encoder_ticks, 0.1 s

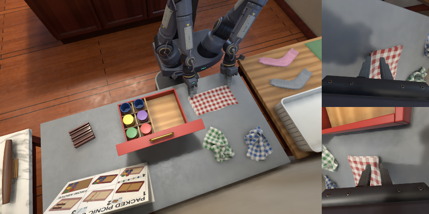R joints -79 32 -63 140 -76 1 5, 378 -126 835, 53 1 -85, -85 0 -53, 20. L joints -33 18 -7 139 -89 28 15, 378 120 837, 52 0 -85, 85 0 52, 20. Torso joints 409. Base. Camera 759 -421 1730, -37 10 -93, 29 96 -2
1152,2411,1329,3644,1188,2057,2104,20,1671,2249,1969,3635,1035,2366,2214,20,409,0,0,2048

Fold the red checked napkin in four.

1264,2276,1505,3619,1318,2231,1970,56,1683,2199,1988,3607,1230,2391,2027,60,409,0,0,2048
